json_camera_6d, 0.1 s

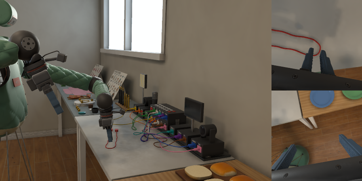R -253 48 857, 38 88 30, 36 16 -92, 110. L -135 258 1425, 13 98 17, 2 17 -99, 18. Base. Camera 549, 2 -99 -17
{"right": {"position": [-0.253, 0.048, 0.857], "rotation": [0.853, -0.455, 0.255, 0.362, 0.163, -0.918], "gripper": 0.110}, "left": {"position": [-0.135, 0.258, 1.425], "rotation": [0.991, -0.131, 0.002, 0.024, 0.166, -0.986], "gripper": 0.018}, "base": [0.000, 0.000, 0.000]}

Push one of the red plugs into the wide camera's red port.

{"right": {"position": [-0.253, 0.048, 0.857], "rotation": [0.853, -0.455, 0.256, 0.362, 0.163, -0.918], "gripper": 0.110}, "left": {"position": [-0.133, 0.231, 1.464], "rotation": [0.949, -0.214, 0.232, 0.269, 0.168, -0.948], "gripper": 0.018}, "base": [0.000, 0.000, 0.000]}
